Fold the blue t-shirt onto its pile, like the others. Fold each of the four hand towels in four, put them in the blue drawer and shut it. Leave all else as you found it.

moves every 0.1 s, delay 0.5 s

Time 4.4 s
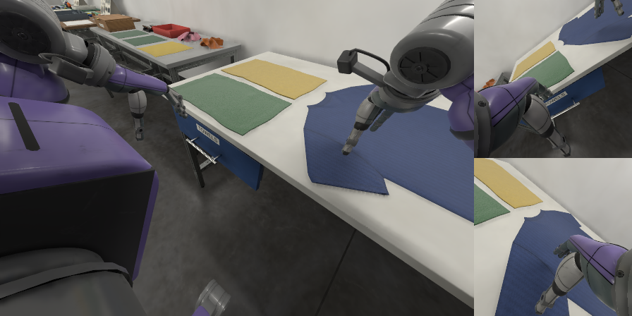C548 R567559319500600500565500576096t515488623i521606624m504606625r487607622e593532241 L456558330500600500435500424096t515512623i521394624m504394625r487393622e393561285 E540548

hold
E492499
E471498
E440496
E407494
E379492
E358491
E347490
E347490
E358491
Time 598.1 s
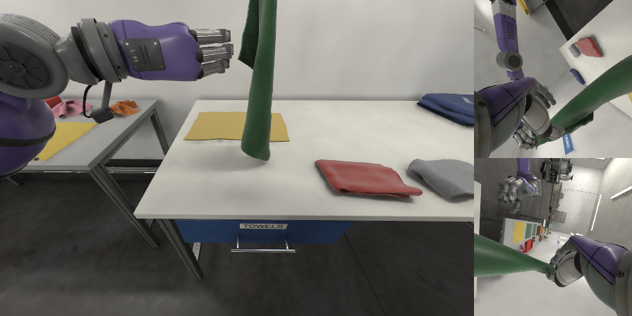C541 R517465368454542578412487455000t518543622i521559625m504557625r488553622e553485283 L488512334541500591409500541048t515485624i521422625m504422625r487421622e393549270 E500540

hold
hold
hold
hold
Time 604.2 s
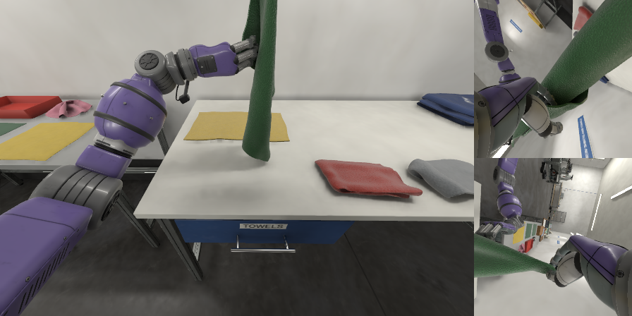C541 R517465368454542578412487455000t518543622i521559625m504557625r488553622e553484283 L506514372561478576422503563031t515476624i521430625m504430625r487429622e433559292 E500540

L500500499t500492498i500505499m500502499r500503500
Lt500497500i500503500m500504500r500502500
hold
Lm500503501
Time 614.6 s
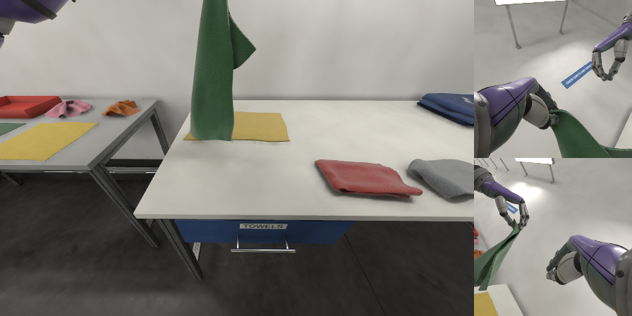C541 R537479370465569564458428555000t515542624i521553626m504552625r488550622e597507277 L489471373537559571461580454001t514462624i521446625m505445625r488449621e420511290 E500540

Ri500498499m500500501 Lr500501500
Rt501501499
Rm500499500
Rm500499499 Lr500501500
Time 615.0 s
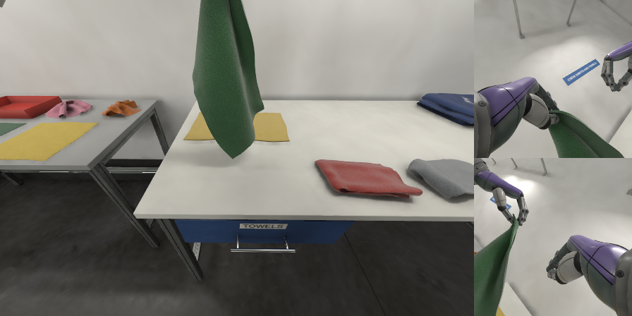C541 R537480370465570562463429560000t514545623i521552625m504550624r488550622e597507277 L489468373538563568466578447001t514462624i521446625m504445625r488450621e423508290 E500540

hold
hold
Lr500501499
hold
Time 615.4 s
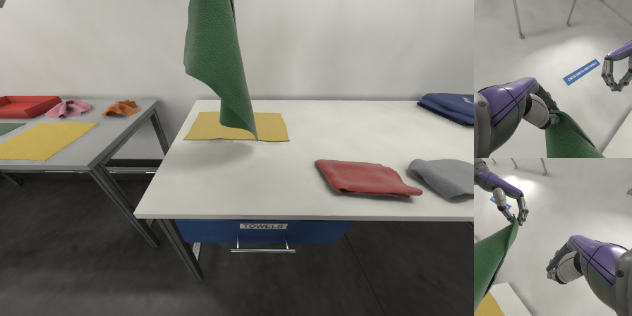C541 R537480370465570562463429560000t515543624i522553625m504551626r488550622e597507277 L489468373538563568466578447001t514462624i521446625m504445625r488451621e423508290 E500540

hold
hold
hold
hold
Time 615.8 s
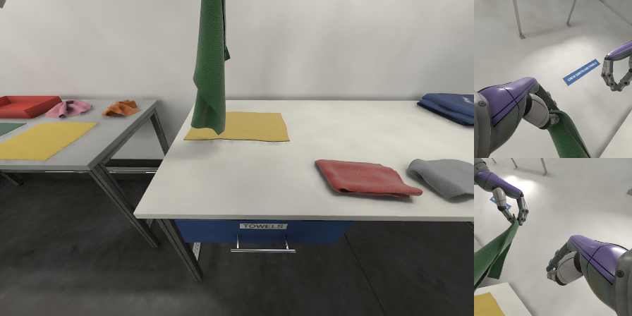C541 R537480370465570562463429560000t515543623i522553625m504551625r488550622e597507277 L489469373538563568466578448001t514461624i521446625m504445625r488452621e423508290 E500540

Rt501503500i499497500
hold
Ri499497499
Rt501504499i500496498
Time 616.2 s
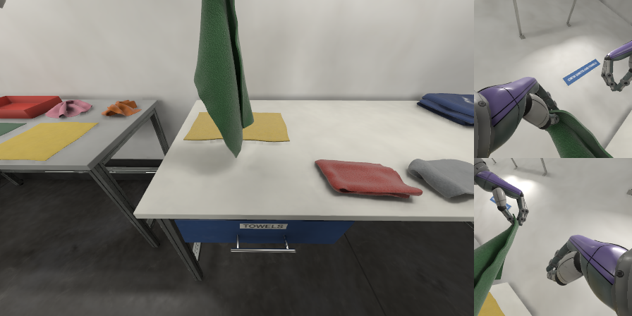C541 R537480370465570562463429560000t515543623i522553625m504551625r488550622e597507277 L489469373538563568466578448001t514461624i521446625m504445625r488452620e423508290 E500540

hold
hold
hold
Ri499497499
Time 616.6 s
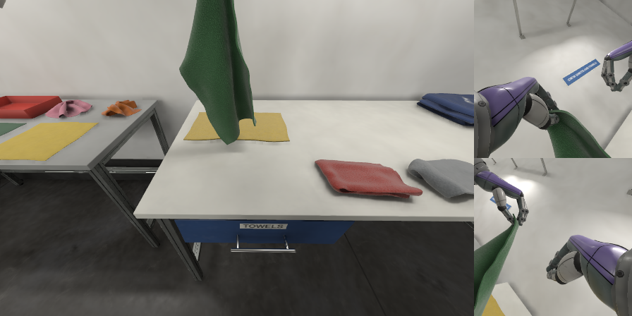C541 R537480370465570562463429560000t515543624i521552626m504551625r488550622e597507277 L489468373538563568466578448001t514461624i521446625m504445625r488452620e423508290 E500540

Rt500503499
hold
Ri500497499
Rt501503499
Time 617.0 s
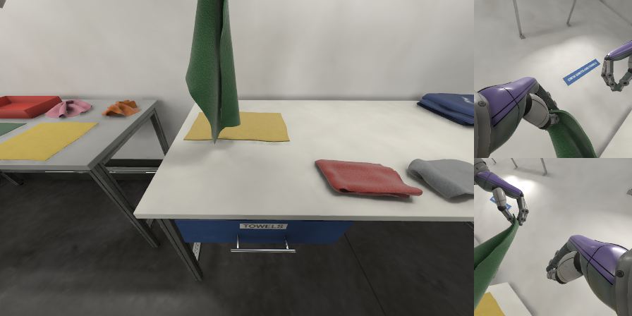C541 R537480370465570562463429560000t515543624i522552625m504551625r488550622e597507277 L489468373538563568466578448001t514461624i521446625m504445625r488452620e423508290 E500540

hold
hold
hold
hold
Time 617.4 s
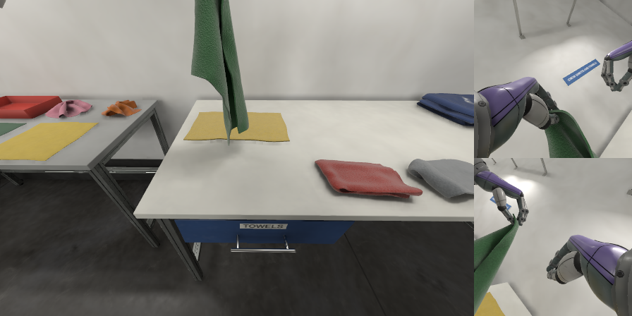C541 R537480370465570562463429560000t514543624i521553626m504551625r488550622e597507277 L489468373538563568466578448001t514461624i521446625m504445625r488452620e423508290 E500540

hold
hold
hold
hold
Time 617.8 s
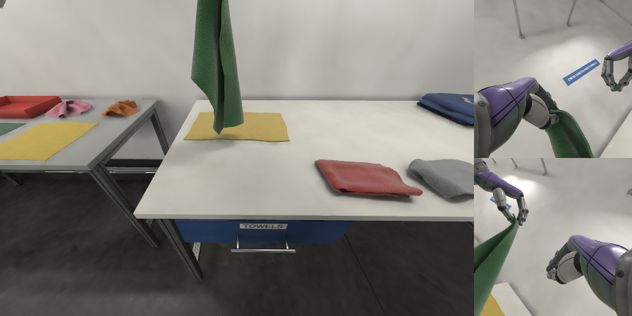C541 R537480370465570562463429560000t515543624i521553626m504551625r488550622e597507277 L489468373538563568466578448001t514461624i521446625m504445625r488452620e423508290 E500540

hold
hold
hold
R506507495499499500500t500501499i500499499m500501500r500502500 L500498500
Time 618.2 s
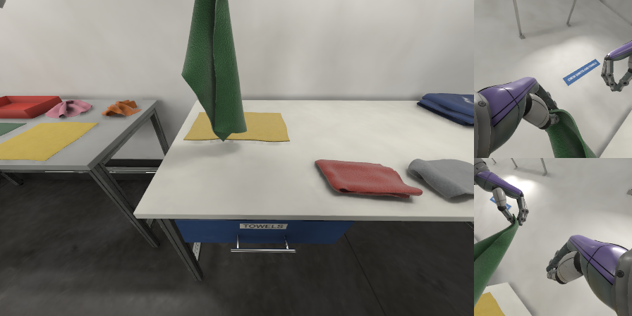C541 R537480370465570562463429560000t515543624i521553626m504551625r488550622e597507277 L489468373538563568466578448001t514461624i521446625m504445625r488452620e423508290 E500540

R513514489498498499500t500490501i500509501m500508501r499512501 L501497499499500500500
R517517487497498498500t500480501i501519501m500519501r499523501 L501496499
R516517487497497498500t500491501i500506501m500506501r500507500 L501496499
R515518487497497499500i499501499m500503500r501501499 L500496499
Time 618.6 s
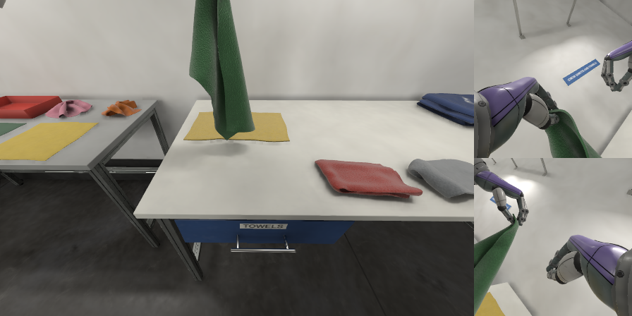C541 R537480370465570562463429560000t515543624i521553626m504551625r488550622e597507277 L489468373538563568466578448001t514461624i521446625m504445625r488452620e423508290 E500540

R515518487497497499500t501498499i499501498m500503499r501500499 L500496499499500499500
R515517487497497498500t500490500i499510499m500511499r500509499 L501496499
R515517488497497498500t500484500i500515500m500515500r500515500 L500496499
R515518488497497499500t500488500m500511500r500511500 L500496500
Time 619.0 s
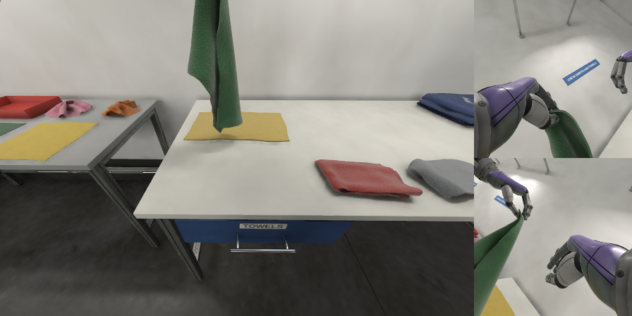C540 R542487365465573558459432561021t514529625i522566627m504564626r487567623e604511273 L490467373538563567466577447001t514461624i521446625m504445625r488452620e424507290 E500540

R515517488497497499500t500500499i500499500m500499500r500499500 L500496500
R516517487497498498500t500499500i500501500m500501500r500501500 L501496499499499500500
R516517487497498498500t500498500i500502500m500502500r500502500 L501496499
R516518487497497499500e510506486 L500496499
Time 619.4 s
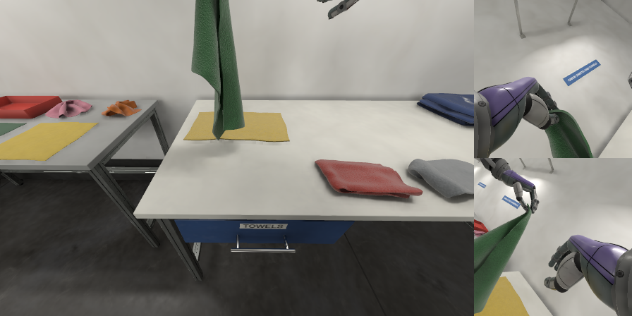C541 R549494359464576554455435562034t515523625i521572625m504572625r487572622e610516267 L490465372539563567466577446001t514461624i521446625m504445625r488452620e425506290 E500540

R516517488497497499500t500498500i500501500m500501500r500502500e510505484 L500497499
R515517488497497498500t500498500i500501500m500501500r500501500 L500496499499500499500
R514518487497497498500r500501500 L500496499
R508521488497498498500
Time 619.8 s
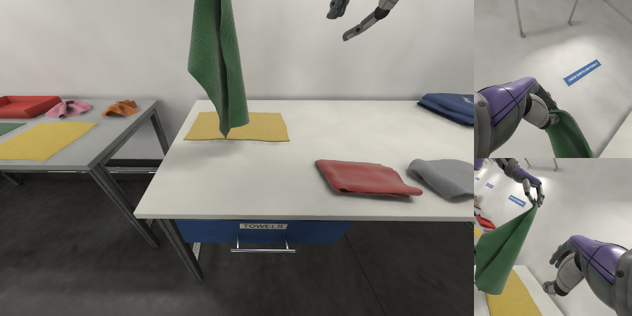C541 R556502354464579550452439563042t515518624i521575626m504575625r487576622e614520262 L490464372538564567467577445001t514461624i521446625m504445625r488452620e426504290 E500540

R501523489497498498500
R498525489496498497500
R498526489496498497500
R498525489497498497500
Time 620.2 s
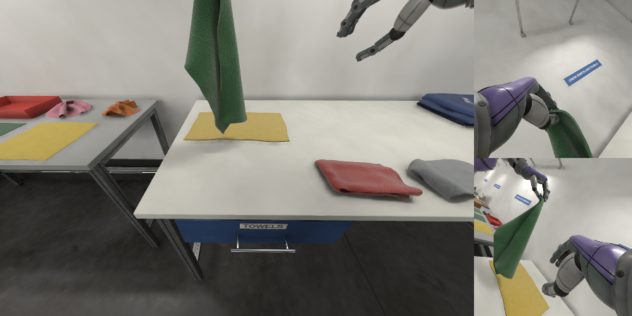C541 R562510348464581545448442563047t515515624i521578626m504578625r487578622e619523255 L490462372539564566468577444001t514461624i521446625m504445625r488452620e426503289 E500540

R498525488497498497500
R498525488497498498500
R497525489497498498500
R498525489497498497500
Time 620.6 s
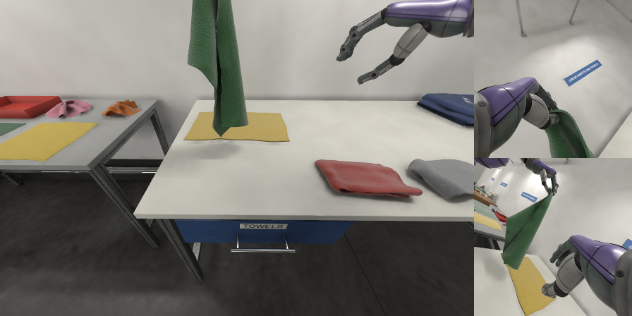C541 R562520343466585540444447564048t515515624i521578625m504578625r487579622e621526250 L490462372539564566468577444001t514461624i521446625m504445625r488452620e426503289 E500540

R498524489497498497500
R498525489496497497500
R498523490497498498500
R499515493498499499500
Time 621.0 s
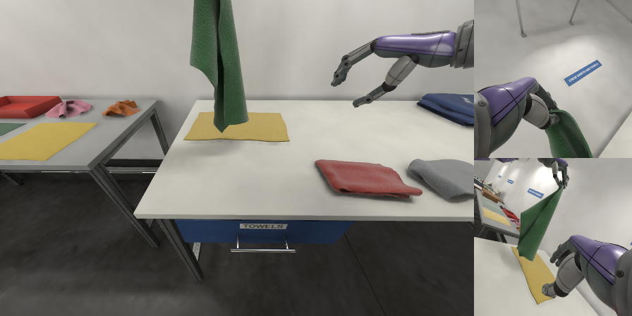C541 R561531338468588536441452564048t515515624i521578626m504578625r487579622e623529246 L490462372539564566468577444001t514461624i521446625m504445625r488452620e426503289 E500540

R499505497
hold
hold
hold
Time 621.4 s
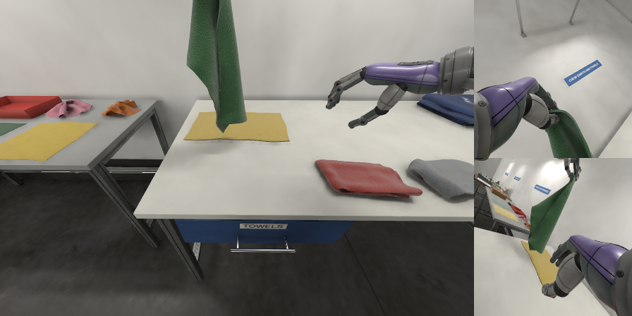C541 R560541334470590531437457565048t515515624i521578626m504578625r487579622e624530242 L490462372539564566468577444001t514461624i521446625m504445625r488452620e426503289 E500540

hold
hold
hold
hold
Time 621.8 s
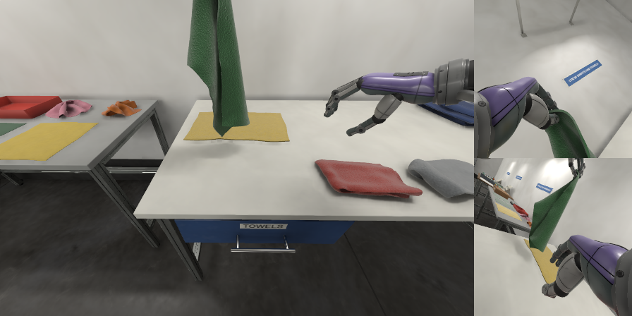C541 R560543333470591530437458565048t515515624i521578626m504578625r487579622e624531241 L490462372539564566468577444001t514461624i521446625m504445625r488452620e426503289 E500540

hold
hold
hold
hold
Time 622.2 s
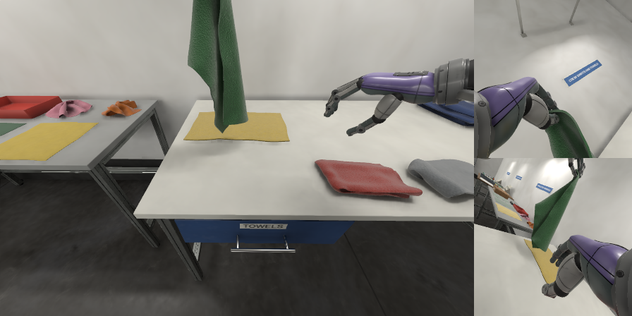C541 R560543333470591530437458565048t515515624i521578625m504578625r487579622e624531242 L490462372539564566468577444001t514461624i521446625m504445625r488452620e426503289 E500540

hold
hold
hold
hold
